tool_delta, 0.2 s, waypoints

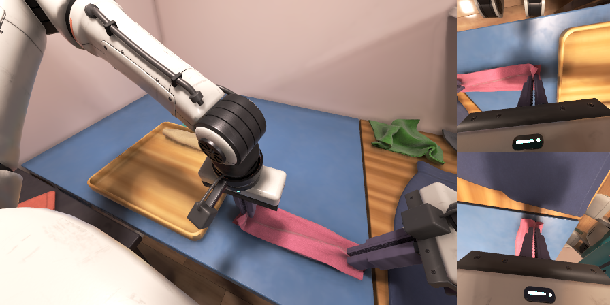R 230 366 125, -31 94 15, -42 1 -91, 6. L 43 372 226, 16 97 21, -90 6 42, 6. Base. Head 32 42. Camera 397, 0 67 74, 100 0 0

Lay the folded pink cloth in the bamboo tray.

R491498477500500500499 L493499475500499500501 B500500500 E501500
